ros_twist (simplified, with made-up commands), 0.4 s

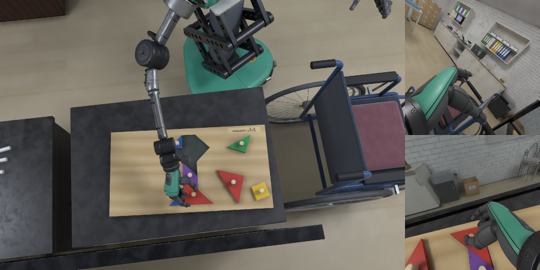R 559 -645 76, 62 31 -72, 45 -89 0, 28, tips 15 17 124, 15 76 126, 7 43 74, -10 40 66, -22 38 59. L 446 243 291, 60 -77 -20, -80 -60 -10, 96, tips 15 12 123, 21 -106 124, 4 -106 125, -13 -107 122, -28 -104 102. Camera 690 -693 1354, -22 17 -96, 61 79 0

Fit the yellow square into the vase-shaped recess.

right_twist: {linear: {x: 0.106, y: 0.186, z: 0.013}, angular: {x: -0.01, y: -0.01, z: -0.60}}
right_gripper: {position: 0.028}
right_thumb: {thumb_x: 0.000, thumb_y: 0.000, thumb_z: 0.000}
right_index: {index_x: 0.000, index_y: 0.000, index_z: 0.000}
right_middle: {middle_x: 0.000, middle_y: 0.000, middle_z: 0.000}
right_ring: {ring_x: 0.000, ring_y: 0.000, ring_z: 0.000}
right_little: {little_x: 0.000, little_y: 0.000, little_z: 0.000}
left_twist: {linear: {x: 0.000, y: 0.000, z: 0.000}, angular: {x: 0.00, y: 0.00, z: 0.00}}
left_gripper: {position: 0.096}
left_thumb: {thumb_x: 0.000, thumb_y: 0.000, thumb_z: 0.000}
left_index: {index_x: 0.000, index_y: 0.000, index_z: 0.000}
left_middle: {middle_x: 0.000, middle_y: 0.000, middle_z: 0.000}
left_ring: {ring_x: 0.000, ring_y: 0.000, ring_z: 0.000}
left_little: {little_x: 0.000, little_y: 0.000, little_z: 0.000}
